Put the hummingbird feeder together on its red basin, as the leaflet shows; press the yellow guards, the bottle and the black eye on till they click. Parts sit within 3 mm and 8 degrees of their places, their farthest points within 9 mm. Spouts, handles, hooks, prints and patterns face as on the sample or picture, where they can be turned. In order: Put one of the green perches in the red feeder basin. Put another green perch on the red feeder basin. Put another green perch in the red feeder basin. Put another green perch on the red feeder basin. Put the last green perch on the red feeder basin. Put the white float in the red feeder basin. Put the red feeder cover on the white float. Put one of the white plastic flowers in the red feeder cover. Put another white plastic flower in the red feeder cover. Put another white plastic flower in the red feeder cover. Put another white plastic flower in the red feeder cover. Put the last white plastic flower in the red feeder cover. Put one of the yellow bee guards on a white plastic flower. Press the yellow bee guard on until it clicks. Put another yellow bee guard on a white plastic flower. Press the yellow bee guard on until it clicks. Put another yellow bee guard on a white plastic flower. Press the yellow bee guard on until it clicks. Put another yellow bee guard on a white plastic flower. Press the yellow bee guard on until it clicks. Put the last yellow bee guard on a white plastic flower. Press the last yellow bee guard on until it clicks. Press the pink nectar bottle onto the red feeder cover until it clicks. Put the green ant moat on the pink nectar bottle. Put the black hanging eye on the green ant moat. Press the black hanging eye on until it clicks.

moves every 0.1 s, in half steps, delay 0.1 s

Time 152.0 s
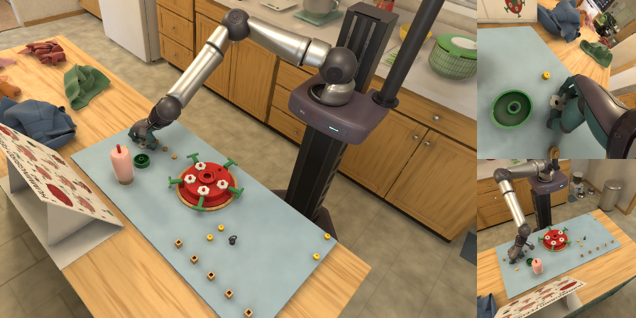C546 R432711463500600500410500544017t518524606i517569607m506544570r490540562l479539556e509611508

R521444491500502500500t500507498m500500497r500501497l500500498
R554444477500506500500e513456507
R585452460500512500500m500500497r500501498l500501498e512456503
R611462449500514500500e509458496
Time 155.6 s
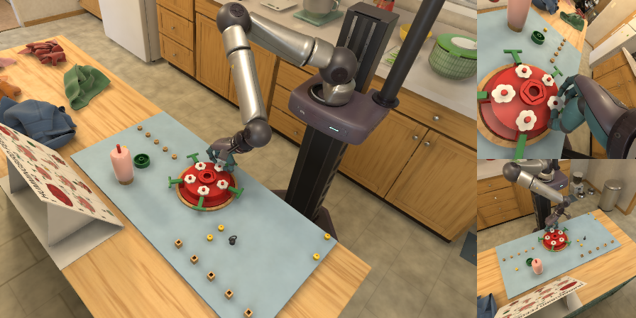C546 R503696429499600497426501567018t516524606i518569608m506545563r490543556l478542551e506598486

R503508503
R502512501
R502514501
R502514501e496516501
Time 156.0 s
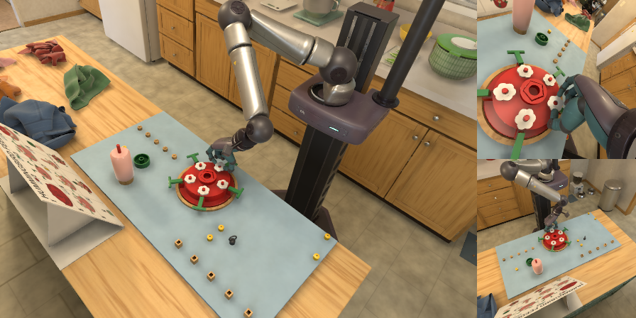C546 R503697429497600491423504564018t516524606i518569608m506545563r490543556l478542551e506598489

R502514501
R502514501
R502510501
hold
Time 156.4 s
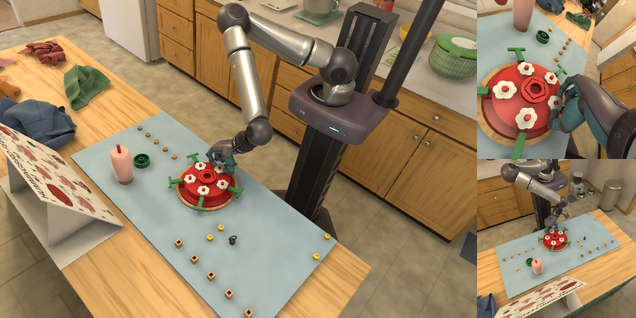C546 R503699429497600491423504564018t516524606i518569608m506545563r490543556l478542551e505601489

hold
hold
hold
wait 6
Rt501507497i500492497r500501500
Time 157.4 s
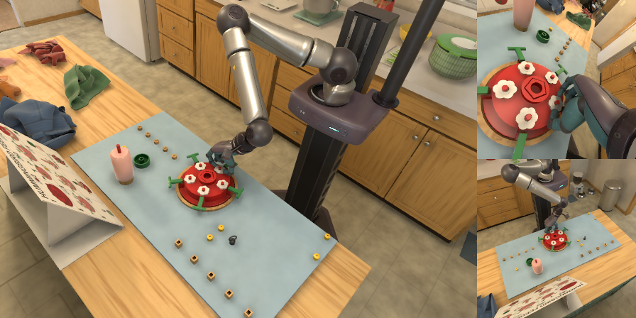C546 R503700429497600491423503564018t516524607i518569607m506545563r490543556l478542551e505601489

hold
hold
Rt500506498i501494498
Rt500502499i500498499
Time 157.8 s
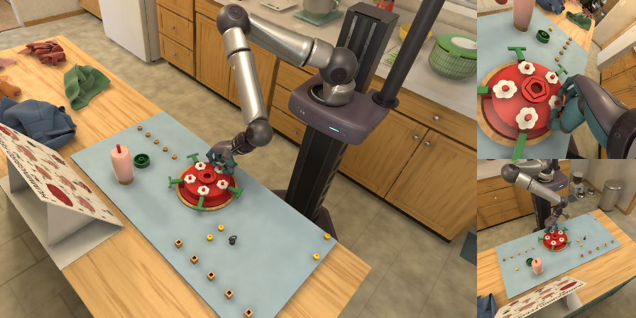C546 R503700429497600491423503564018t517524607i517569607m506545563r490543556l478542551e505601488

Rt500499500i500501500
Rt499497500i499503500
Rt499494500i499505500
Ri499506500m500499505r500500503l500499501
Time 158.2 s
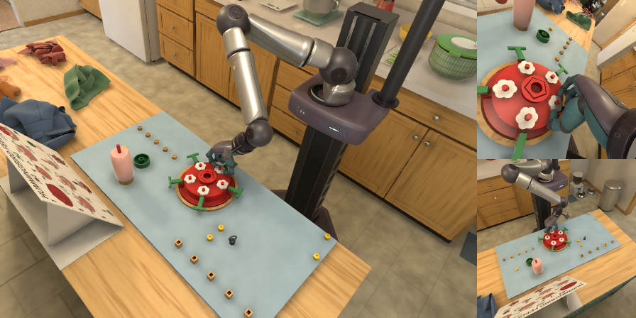C546 R503701429497600491423504564020t517522607i517570607m506545563r490543556l478542551e505601488

Rm500500506r500498506l501498505
Rm500500506r500499504l501499504
R502496501m500500506r500498506l501499506
R501478496m500499505
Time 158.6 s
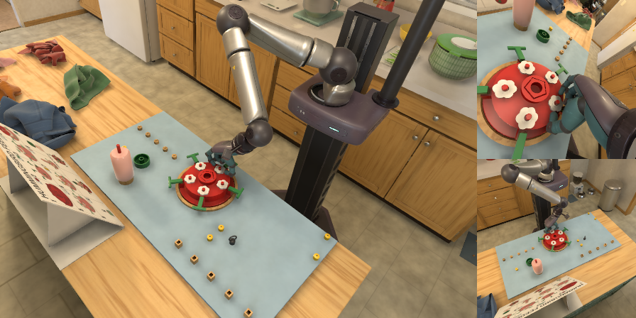C546 R503701429497600491423504564027t516518607i516575607m506544569r490542561l478540555e505601489

R501458488t501505500i501496501m500500504r500498505l501499504
R498454452502500501500m500500502e500480467
R497468410502500499500i501495501e491504423
R492490374504500499500i500495500l500500501e485528384
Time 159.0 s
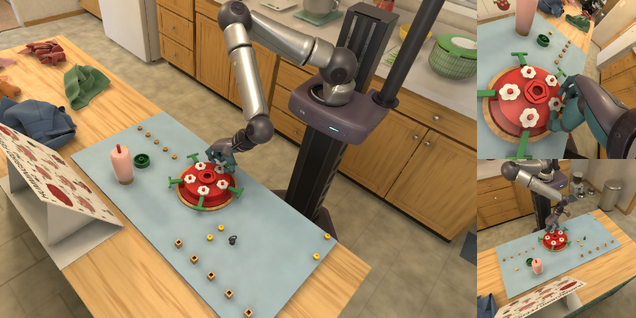C546 R502695425497600491423503564021t517522607i517572608m506544574r490540566l479539559e506598488

R492506357507500498500e488538366
R493514355507500498500t500501500e498542359
R493514353507500498500t499500499i500498499e508542361
R493514353504500499500t500503499i501496499m500500499r500501498l500500499e517544364
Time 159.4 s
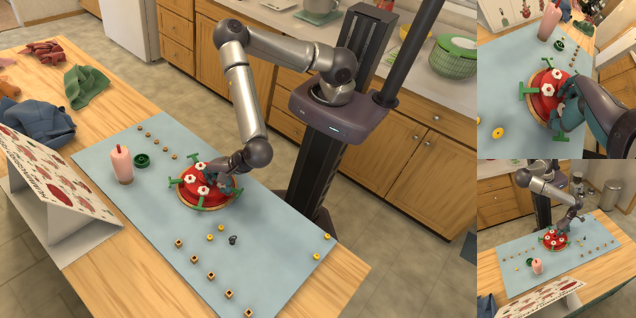C546 R501695406499600495423502564018t517523607i517568608m506544574r490540566l479539560e504603468

R493516355506500500500t500500499i500499500m500500501r500501500l501500500e525550368
R493524364t500503499i500497499m500500499r500500499l500500499
R493534376504500499500t500501501i499503501m500500501r500500501l500500501
R494542412
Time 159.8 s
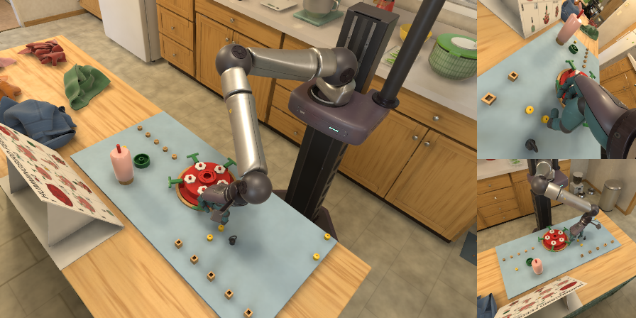C546 R499699379500600499423500564014t517526605i518565607m506543574r490540566l479539559e507611446

R497542450
R498532483i500501500l501500500
hold
hold
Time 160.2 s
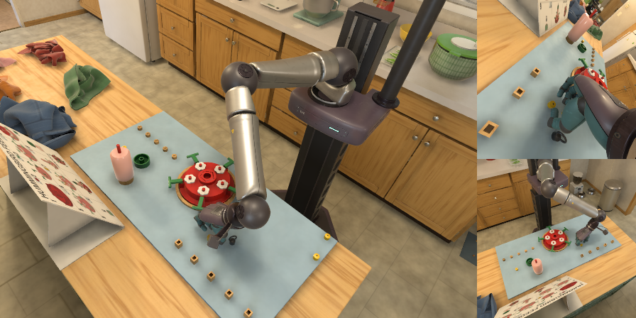C546 R499705370500600500424500564015t517526607i517568608m506543574r490540566l478539560e512617434

hold
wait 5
R501512502e501514496
R501524502e501520496
R501532502e502528492
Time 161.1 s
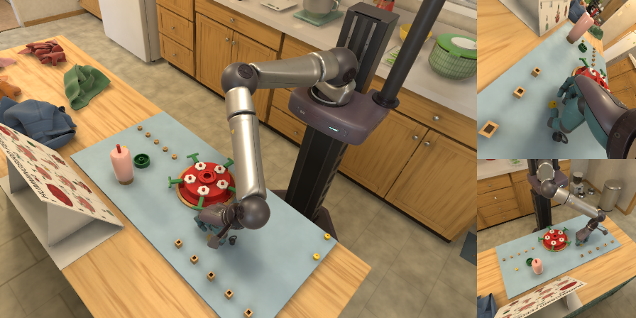C546 R499706370500600500423500564015t517526607i517568608m506543574r490540566l479539560e512617434

R499526502
hold
R499506502
hold
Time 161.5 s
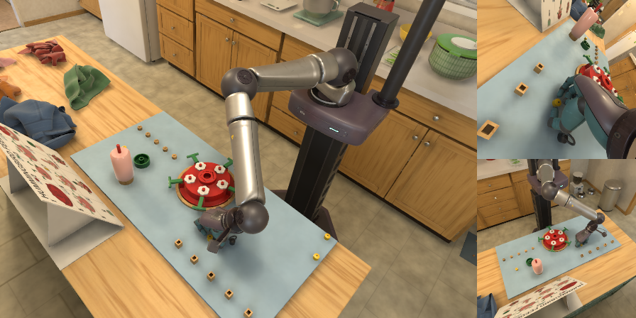C546 R499711370500600500423500564015t517526607i517568608m506543574r490540566l479539560e512621434

Rt501505500i501495500
hold
Ri501495500
Ri500495500
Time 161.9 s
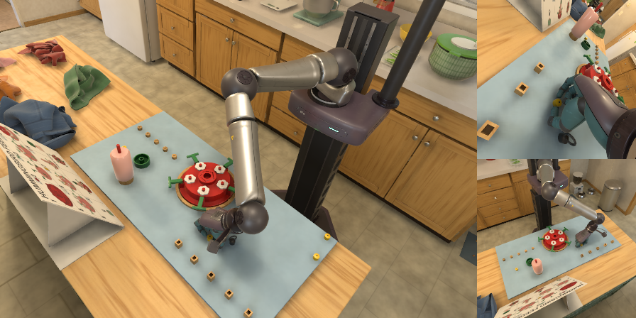C546 R499711370500600500423500564010t517529607i518565608m506543574r490540566l479539560e512621433

Ri500495500
Rt500501499i500495500
Rt500499499i500499499
Rt500502498i500498498m500500499r500500499l500500499
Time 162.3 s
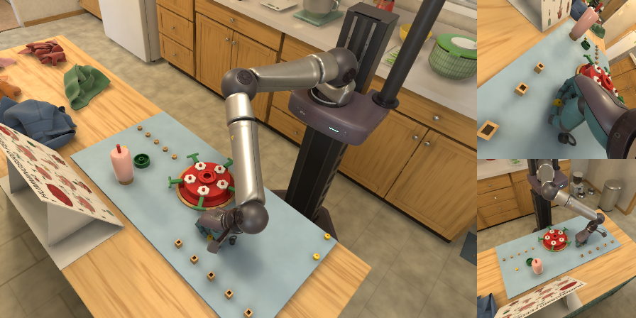C546 R499711370500600500423500564006t518531607i518561608m506543574r490540566l479539560e512621433

Rt501504498i501496498m500500497r500500497l500500497
Rt501505498i501495498l501500497
R501496502t500505498i501494498m500500497r500500497
R501482504t500506498i501494498m500500497r500500497l501501497
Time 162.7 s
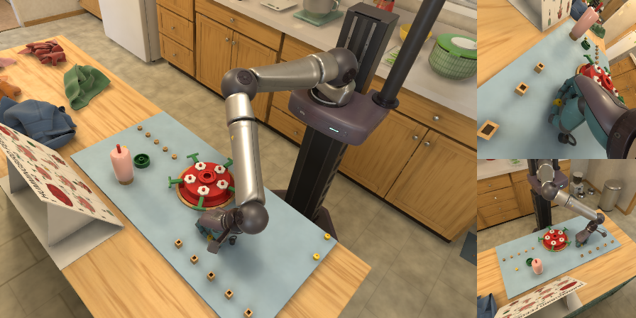C546 R499711370500600500423500564005t518532606i518560607m506544572r490540564l479539557e512621433

R500462508m500500497
R495440528500496500500i501493497m500500497r500500497
R488426553500492500500m500500497r500500497l500500498e476446560
R482432584500486500500e468440589
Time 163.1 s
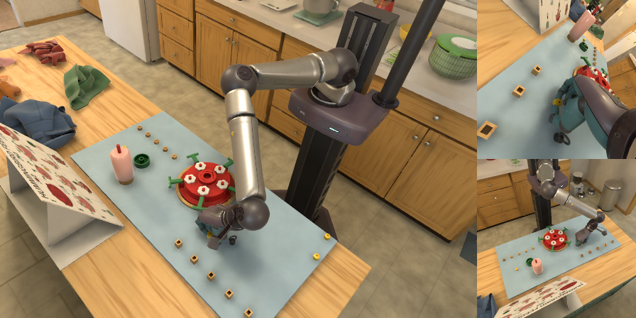C546 R499707371500600499423500564004t518532606i518560608m506544569r490540561l479540555e511617435

R478444608500484500500m500500497r500501497l500500498e467442609
R475456619501482498500e472440621
R476462624502482499500m500500497l500501498e479444625
R477472618502482501500e487450619
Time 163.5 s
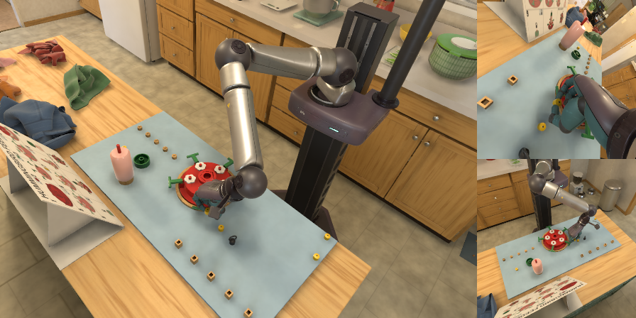C546 R495697386500600499418500557004t518532606i518560608m506544565r490541558l479540552e506607451

R480484606502482501500m500501498r500501499l500501499e495460606
R486504575e496484571
R493518544e497500536
R498518516r499501499l500501500
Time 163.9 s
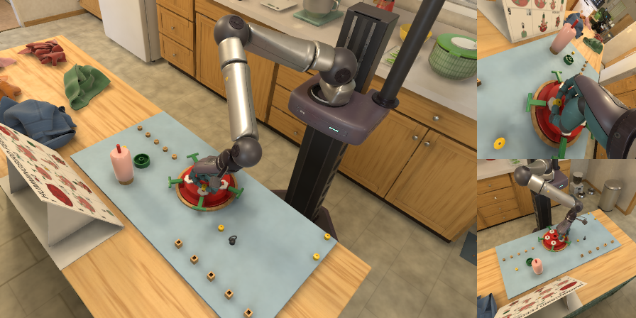C546 R492693404500600500413500549005t518532606i518560608m506544563r490542557l478541551e505600469

R501512504
hold
hold
hold
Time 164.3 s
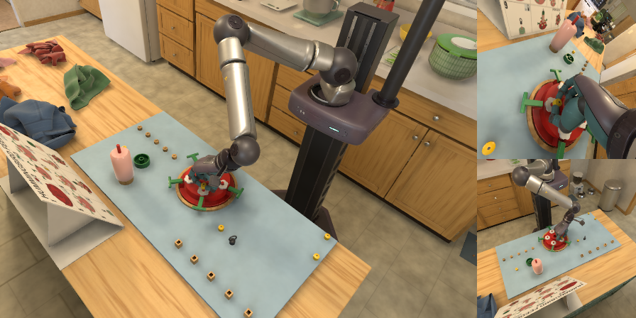C546 R491696406500600500412500548005t518532606i518560608m506545563r490543556l478542551e504601471

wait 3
R500500500
R500502500504500501500
R502506499506500502500
R502510499
R502512501
